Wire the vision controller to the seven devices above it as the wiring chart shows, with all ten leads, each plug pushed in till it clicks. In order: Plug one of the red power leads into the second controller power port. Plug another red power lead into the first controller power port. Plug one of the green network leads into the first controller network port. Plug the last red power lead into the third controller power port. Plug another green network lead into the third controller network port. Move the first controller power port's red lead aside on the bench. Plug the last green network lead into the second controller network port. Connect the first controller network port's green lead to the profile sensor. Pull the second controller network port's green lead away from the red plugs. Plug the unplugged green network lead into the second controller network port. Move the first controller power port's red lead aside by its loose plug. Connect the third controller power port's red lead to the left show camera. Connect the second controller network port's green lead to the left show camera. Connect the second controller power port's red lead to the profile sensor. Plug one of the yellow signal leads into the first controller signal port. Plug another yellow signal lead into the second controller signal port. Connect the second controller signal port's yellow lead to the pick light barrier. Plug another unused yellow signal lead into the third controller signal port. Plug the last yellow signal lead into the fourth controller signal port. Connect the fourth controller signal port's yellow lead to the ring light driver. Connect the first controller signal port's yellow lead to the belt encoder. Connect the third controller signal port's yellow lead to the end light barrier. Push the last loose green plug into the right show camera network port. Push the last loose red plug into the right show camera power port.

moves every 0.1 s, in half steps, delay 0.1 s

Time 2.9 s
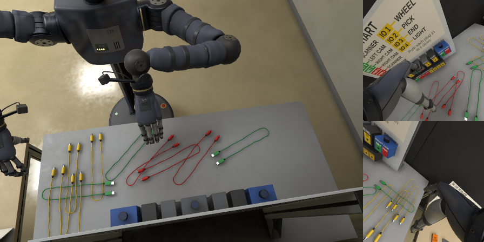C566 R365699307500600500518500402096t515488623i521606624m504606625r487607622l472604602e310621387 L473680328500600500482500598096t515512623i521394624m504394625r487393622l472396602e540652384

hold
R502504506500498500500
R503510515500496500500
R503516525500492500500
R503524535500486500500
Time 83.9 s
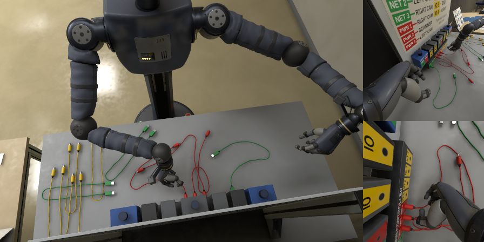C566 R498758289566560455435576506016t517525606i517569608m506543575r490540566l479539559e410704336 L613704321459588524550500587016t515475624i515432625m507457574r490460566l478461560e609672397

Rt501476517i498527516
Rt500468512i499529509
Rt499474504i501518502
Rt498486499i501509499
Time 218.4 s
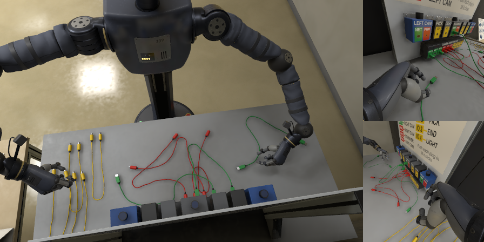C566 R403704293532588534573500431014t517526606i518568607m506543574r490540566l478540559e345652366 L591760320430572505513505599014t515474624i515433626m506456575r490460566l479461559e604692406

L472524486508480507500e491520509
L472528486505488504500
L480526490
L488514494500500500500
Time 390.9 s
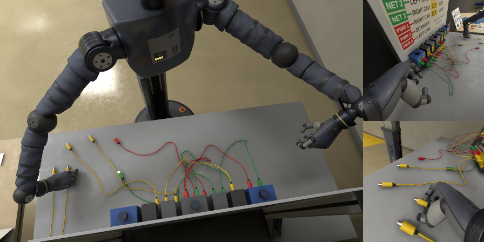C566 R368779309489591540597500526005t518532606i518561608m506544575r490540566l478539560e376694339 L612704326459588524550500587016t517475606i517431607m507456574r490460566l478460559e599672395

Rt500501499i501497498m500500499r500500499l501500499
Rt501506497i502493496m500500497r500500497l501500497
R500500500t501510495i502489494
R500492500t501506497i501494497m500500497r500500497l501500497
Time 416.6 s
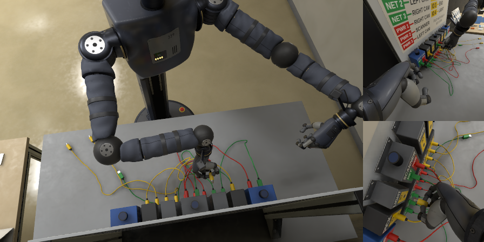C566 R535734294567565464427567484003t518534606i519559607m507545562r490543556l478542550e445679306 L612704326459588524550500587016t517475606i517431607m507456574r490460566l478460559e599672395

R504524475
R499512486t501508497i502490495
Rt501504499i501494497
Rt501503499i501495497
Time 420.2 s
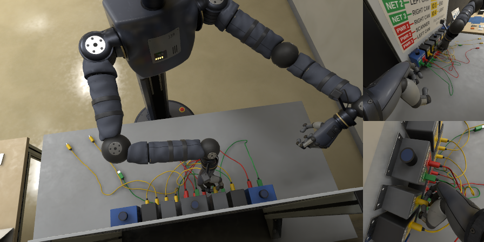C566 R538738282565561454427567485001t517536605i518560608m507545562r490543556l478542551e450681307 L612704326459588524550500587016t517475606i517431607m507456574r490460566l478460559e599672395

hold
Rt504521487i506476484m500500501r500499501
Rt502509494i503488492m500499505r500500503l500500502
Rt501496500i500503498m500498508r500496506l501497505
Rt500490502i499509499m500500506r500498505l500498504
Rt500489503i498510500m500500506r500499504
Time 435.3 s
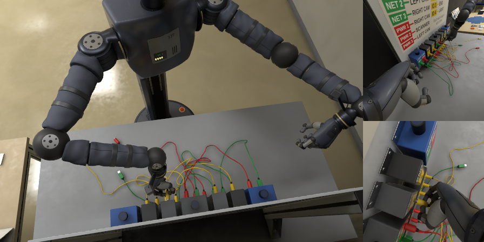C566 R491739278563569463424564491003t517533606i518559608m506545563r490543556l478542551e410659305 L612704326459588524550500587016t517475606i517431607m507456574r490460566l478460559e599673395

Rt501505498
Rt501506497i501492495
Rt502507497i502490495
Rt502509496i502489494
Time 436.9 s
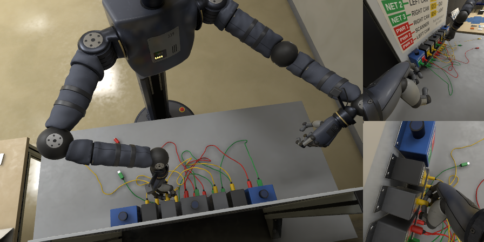C566 R491738275560566454424564491001t515536605i518559608m506545562r490543556l478542551e412660304 L612703327459588524550500587016t517475606i517431607m507456574r490460566l478460559e599673395

R500498493
R499500496
R499498496
hold
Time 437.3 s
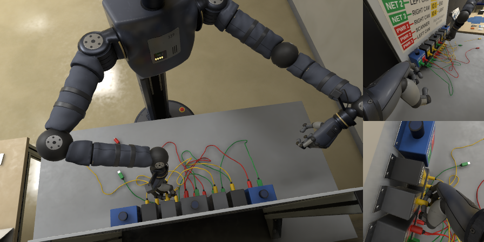C566 R491739275560565454424564491001t516536605i518559608m506545562r490543556l478542551e411660304 L612704326459588524550500587016t517475606i517431607m507456574r490460566l478460559e599673395

hold
Rt505522486i506476483m500500501l500500501
Rt503512493i503487491m500499505r499500503l500500503
Rt501497500i500502498m500501507r500498508l501498507
Rt501491501i499509500m500499510r500498506l501498505
Rt501490501i499510500m500499506r500499504
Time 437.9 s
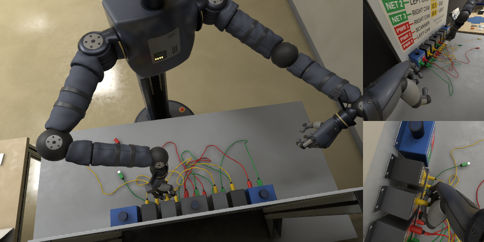C566 R491738275561565454424564491002t516535605i518560607m506544567r490542559l478541554e411660304 L612704326459588524550500587016t517475606i517431607m507456574r490460566l478460559e599673395

Rt501491501i499508500m500499504r500500504l500500502
Rt500497500i500503500m500500503r500500504l500500502
R502502499i500499500r500500505
Rm500501503r500499504l500499501
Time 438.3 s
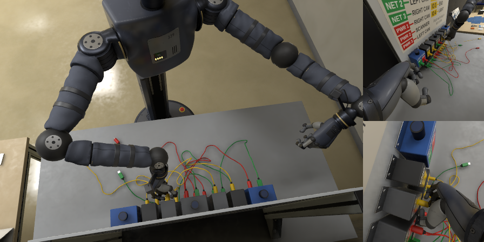C566 R491738275561565454424564491017t517524606i517570607m506543573r490541566l479540558e411659304 L612703326459588524550500587016t517475606i517431607m507456574r490460566l478460559e599673395

Rt500501500i500499500
R499504498
hold
hold
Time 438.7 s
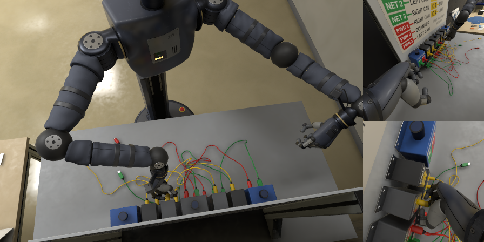C566 R491738275561565454424564491016t517525606i517568607m506543574r490539568l479539559e411660304 L612704326459588524550500587016t517475606i517431607m507456574r490460566l478460559e599673395

R500504497
R494498499r499500500
R483484500m499501502r500500499
R465466506500502500500m499500500e463474510
R445450516501504502500m500500499r500500499
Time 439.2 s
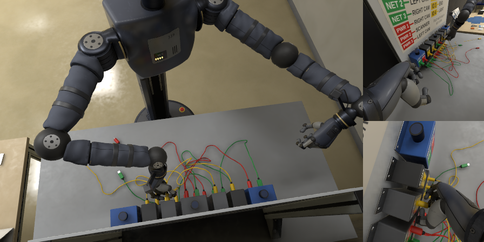C566 R489737275560565454424564491015t517526606i517568607m506544576r490539568l478539559e409659305 L612704326459588524550500587016t517475606i517431607m507456574r490460566l478460559e599673395

R429452525502512503500r500501499
R426470532505524506500
R432488532507532510500r500501499
R441500531510536510500r500500499
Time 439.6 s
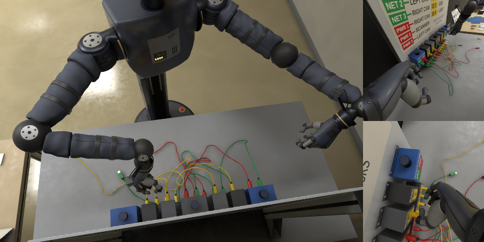C566 R472727280552568448421562502015t517526606i517568607m506544575r490540567l479539559e396653310 L611703326459588524550500587016t517475606i517431607m507456574r490460566l478460559e599673395

R447506529509536509500t500501500i500499500m500500499
R447510529509536509500t500506498i501494498m500500498r500500498l500501499
R444510531510536510500t500502500i500498500m500500499r500500499l501500500
R442508533510538510500t501507498i501494498m500500498r500500498l501500499
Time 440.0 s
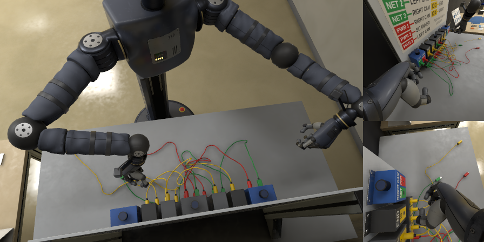C566 R459729287532575442422555528011t517529605i518565607m506544573r490540565l478539559e392654312 L612704326459588524550500587016t517475606i517431607m507456574r490460566l478460559e599673395

R444508531510538507500t500498501i500502501m500500501r500500501l500500501
R444510531510536507500l500500501
R442510530510536507500
R441508531510536507500e472496516
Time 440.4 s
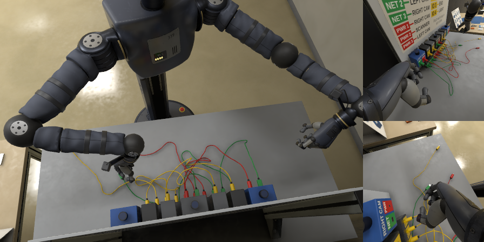C566 R447731293513580441429549550011t518529606i518566607m506544574r490540566l479539559e389655314 L612704326459588524550500587016t517475606i517431607m507456574r490460566l478460559e599673395

R439508532510536507500
R436508532512536506500
R435510533512536506500
R436508532512536506500
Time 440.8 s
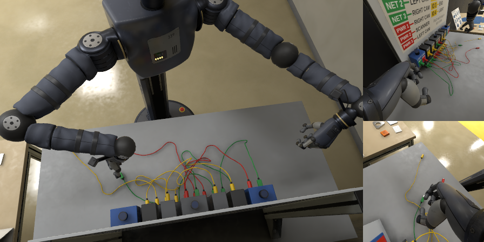C566 R431733301491585448446539574013t517527606i518567607m506544574r490540566l479539559e380656320 L612704326459588524550500587016t517475606i517431607m507456574r490460566l478460559e599672395

R436510532512536506500
R435510530511536505500
R435512530511536505500
R435516530511536505500
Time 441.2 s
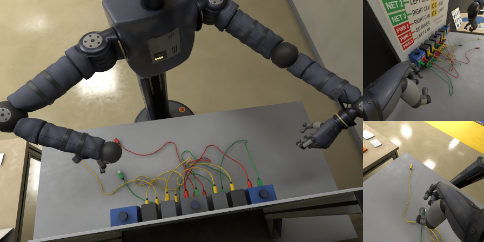C566 R418735307477588459464532588013t517527606i518567607m506544574r490540566l479539559e373657327 L612704326459588524550500587016t517475606i517431607m507456574r490460566l478460559e599672395

R437518529512536503500
R438520528512536503500
R440522526511536502500
R442524525511538502500
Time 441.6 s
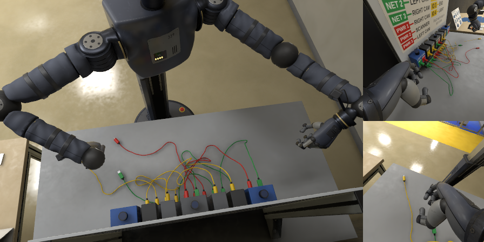C566 R402740316464591477493521597013t517527606i518567607m506544574r490540566l479539559e364657338 L612704326459588524550500587016t517475606i517431607m507456574r490460566l478460559e599672395

R443526524511538502500
R444528521511536502500
R445530520510536500500
R448534521510536500500
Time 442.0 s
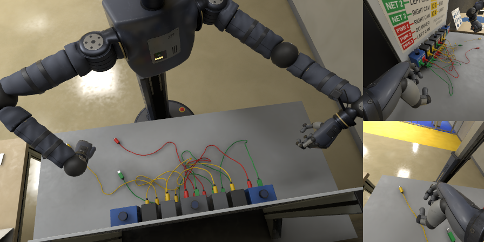C566 R389746321459591496521513597013t517527606i518567607m506544574r490540566l479539559e361657344 L612704326459588524550500587016t517475606i517431607m507456574r490460566l478460559e599672395

R450536519510536500500
R451536518512536499500
R448538521510536497500
R445544523509536499500
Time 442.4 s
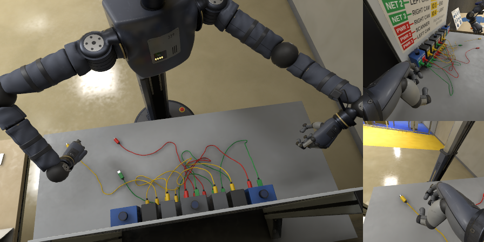C566 R379753326461591513544506590013t517527606i518567607m506544574r490540566l479539559e360657344 L612704326459588524550500587016t517475606i517431607m507456574r490460566l478460559e599672395

R446548525509530499500
R452552525506518498500
R464548522502508499500
R481538519
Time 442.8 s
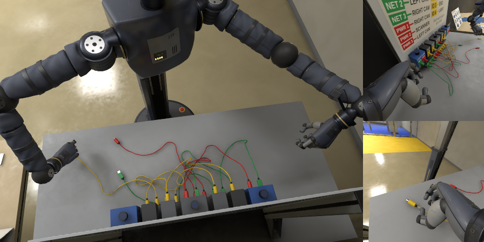C566 R367765332467590527563500578013t517527606i518567607m506544574r490540566l479539559e363660340 L612704326459588524550500587016t517475606i517431607m507456574r490460566l478460559e599672395

R492526513
R498512507
hold
hold
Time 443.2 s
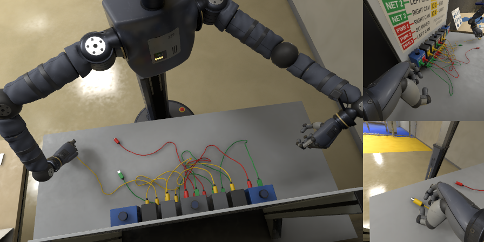C566 R365770335467590527563500577013t517527606i518567607m506544574r490540566l479539559e364661338 L612704326459588524550500587016t517475606i517431607m507456574r490460566l478460559e599672395

hold
R498510514499506498500
R494522526499510498500
R495530524500508500500e506514498
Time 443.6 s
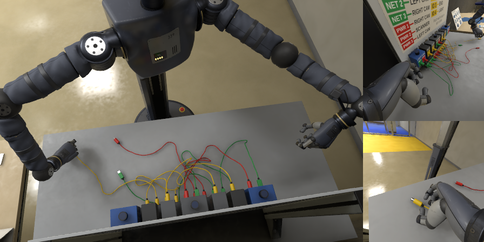C566 R365771336468591528565500576013t517527606i518567607m506544574r490540566l479539559e364661339 L612704326459588524550500587016t517475606i517431607m507456574r490460566l478460559e599672395

R497532512
R499528506500502500500
R502520499
R500510500
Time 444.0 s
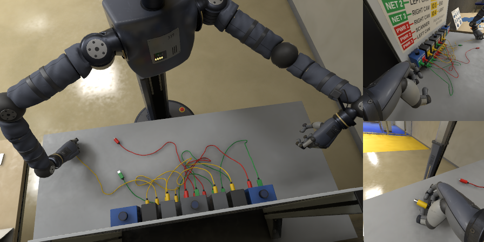C566 R364778339469591529568500574013t517527606i518567607m506544574r490540566l479539559e366665336 L612704326459588524550500587016t517475606i517431607m507456574r490460566l478460559e599673395

hold
hold
R500500500t500504500i500496500
Rt500505500i500495500
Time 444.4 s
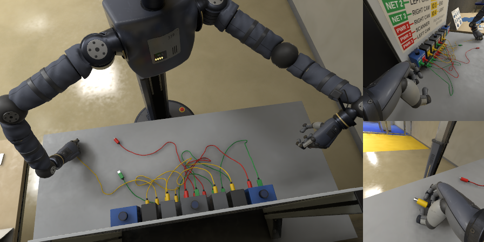C566 R364778339469591529568500573013t517527606i518567607m506544574r490540566l479539559e366665336 L612704326459588524550500587016t517475606i517431607m507456574r490460566l478460559e599673395

hold
Ri500495500
Ri500495500
Ri500500501
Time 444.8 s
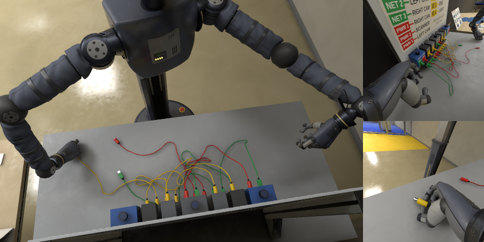C566 R364779339469591529568500574005t517532606i518561608m506544574r490540566l479539559e366665336 L612704326459588524550500587016t517475606i517431607m507456574r490460566l478460559e599673395

Rt501502499i501496498m500500499r500500499l500500499
Rt501507496i502492495m500500497r500500497l500500497
Rt501511494i502488493l501500497
R500492500m500500497r500500497
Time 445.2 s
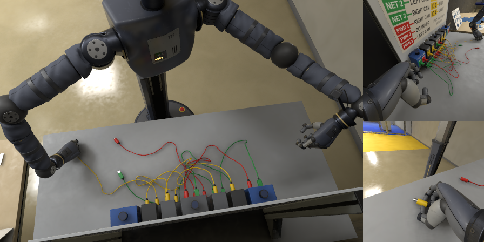C566 R364779339469591529568500574003t518533605i519559607m506544572r490540564l479539558e366665336 L612704326459588524550500587016t517475606i517431607m507456574r490460566l478460559e599673395

R500482500t501511496i502489495m500500497r500500497l501501498
R501474502t501511496m500500497l501500498
R501466502m500500497r500500497l500500498
R500456500i502488494m500500497r500500497l500500498
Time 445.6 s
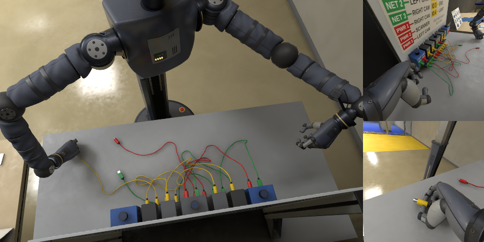C566 R364775339469591529568500574002t518534605i518559608m506544569r490540561l479540555e364663338 L612704326459588524550500587016t517475606i517431607m507456574r490460566l478460559e599673395

R498452501
R498470501m500500497r500501497l500501498
R500490500
R502500499500500500500
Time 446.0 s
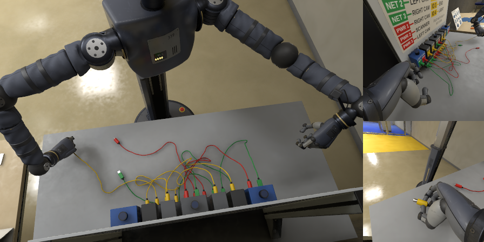C566 R364767339469591528568500574002t517534605i518559608m506544565r490541558l479540552e360658344 L612703326459588524550500587016t517475606i517431607m507456574r490460566l478460559e599673395

Rm500501498r499501499l500501499
hold
hold
R516490501r500502499
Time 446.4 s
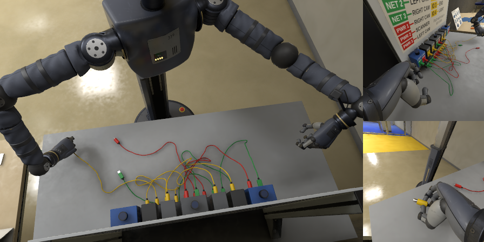C566 R364767339469591528568500574003t517534605i518559608m506545563r490541557l478541551e360658344 L612704326459588524550500587016t517475606i517431607m507456574r490460566l478460559e599673395

R536478498501496502500
R561466495501488504500
R580456494500482507500
R590452494501474509500
